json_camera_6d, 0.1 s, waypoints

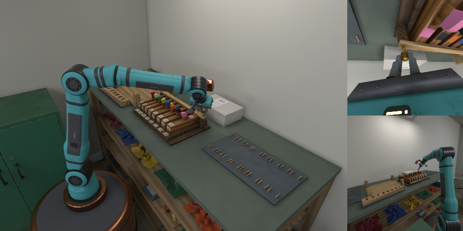R 165 -32 1244, 24 44 86, -91 -21 36, 19. Base. Camera 1610, -1 -86 -51
{"arm": {"position": [0.165, -0.032, 1.244], "rotation": [-0.340, 0.871, -0.354, -0.909, -0.208, 0.361], "gripper": 0.019}, "base": [0.000, 0.000, 0.000]}

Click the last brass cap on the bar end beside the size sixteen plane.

{"arm": {"position": [0.165, -0.021, 1.251], "rotation": [-0.348, 0.871, -0.347, -0.904, -0.212, 0.372], "gripper": 0.000}, "base": [0.000, 0.000, 0.000]}
